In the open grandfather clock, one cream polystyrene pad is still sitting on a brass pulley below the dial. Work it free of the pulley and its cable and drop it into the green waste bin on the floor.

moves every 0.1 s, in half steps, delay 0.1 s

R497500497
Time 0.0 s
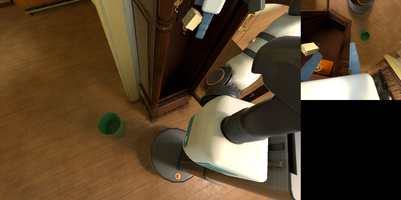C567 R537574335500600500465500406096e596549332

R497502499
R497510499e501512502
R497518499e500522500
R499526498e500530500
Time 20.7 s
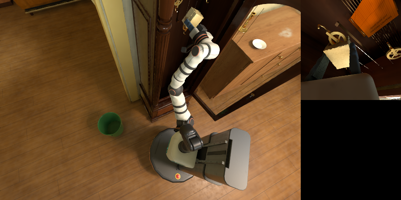C567 R545617410463502593419451469062e538673342

R520498514
R523498515
R526498516
hold
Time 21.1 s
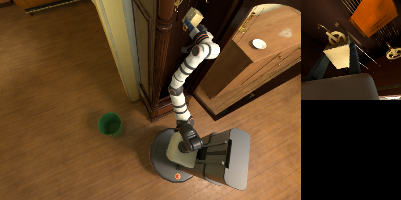C567 R545617410463502593419452468062e538673342

hold
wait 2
R524498517505504496500
hold
hold
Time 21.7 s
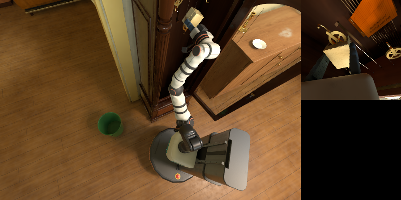C567 R545617410462502593419452468062e538673342

R526498516
hold
R526500516
hold
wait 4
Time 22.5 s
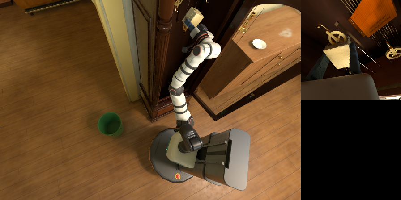C567 R546616410462501592419452467062e539673342

R526502516
hold
R526502516505506496500
hold
R527502515
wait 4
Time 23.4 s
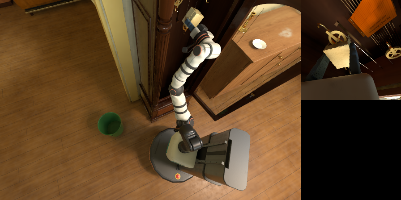C567 R546616410461501592419452467062e539673342

hold
hold
R528502517505506496500
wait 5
R528502517505508496500
hold
R529504519
hold
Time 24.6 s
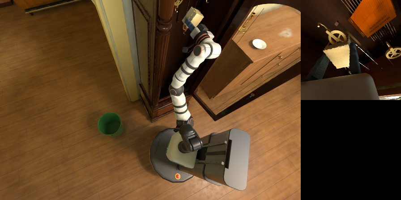C567 R546616410461501592419453466062e539673342

hold
R529504519505508496500
hold
hold
hold
hold
hold
R529504519504508494500
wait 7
R530504521505508496500
hold
hold
hold
hold
hold
R530506521505508496500
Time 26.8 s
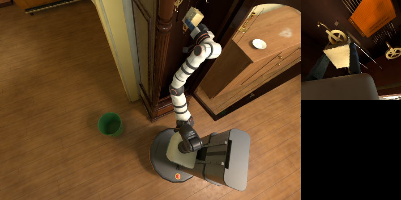C567 R546616410461501592418454466062e539672342

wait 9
R530506521504508494500
hold
hold
hold
hold
hold
hold
R530506521
hold
R530506521504508494500
hold
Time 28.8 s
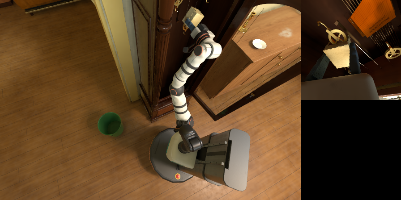C567 R546616410460501592418455465062e540672342

hold
hold
hold
hold
R530506521
hold
hold
hold
hold
hold
hold
R530506521
hold
hold
hold
hold
R530506521504510494500
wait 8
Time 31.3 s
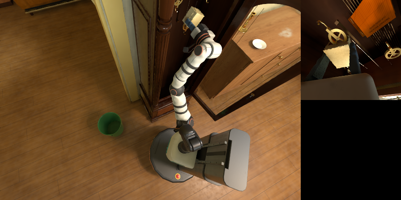C567 R546616410461501592417456465062e540672342

hold
hold
hold
hold
hold
hold
hold
R530506521505508496500
hold
hold
hold
hold
hold
hold
R530506521504508494500
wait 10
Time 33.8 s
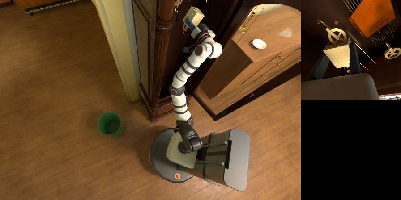C567 R546616410460501592417457464062e540672342

R530508521
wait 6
R532508522
hold
hold
hold
hold
hold
R530508521
hold
hold
hold
R532508522
hold
hold
hold
hold
hold
R532508522504510494500
hold
hold
hold
